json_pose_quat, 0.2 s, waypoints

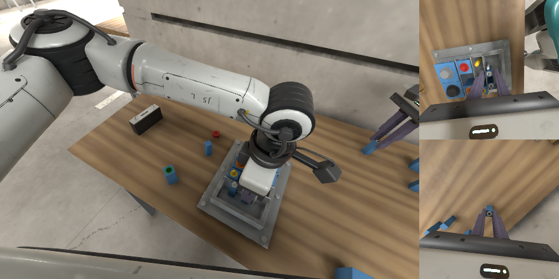R 523 -493 63, 0 0 -100, 99 14 0, 19. L 317 -76 76, -1 0 -100, -92 40 1, 29. Base. Head 5 52. Camera 145 7 485, 62 6 -78, 10 -100 0
{"right": {"position": [0.523, -0.493, 0.063], "rotation": [0.001, 0.657, 0.754, 0.000], "gripper": 0.019}, "left": {"position": [0.317, -0.076, 0.076], "rotation": [0.003, 0.546, -0.837, -0.002], "gripper": 0.029}, "base": [0.000, 0.000, 0.000], "head": [0.095, 0.899]}

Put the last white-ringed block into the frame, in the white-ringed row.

{"right": {"rotation": [0.000, 0.658, 0.753, 0.000], "gripper": 0.015}, "left": {"gripper": 0.034}}
